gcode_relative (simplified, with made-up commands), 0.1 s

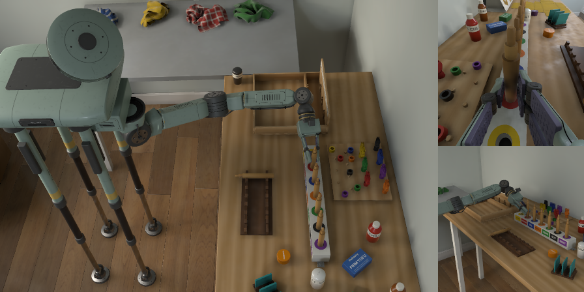R 921 -67 98, 12 -87 -48, -99 -13 0, 19. Base. Camera 718 -1300 1680, -8 63 -77, 100 4 -7

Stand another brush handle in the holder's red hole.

G91 G1 X0.0 Y0.0 Z-2.1 A0.0 B0.0 C0.0 S11.0
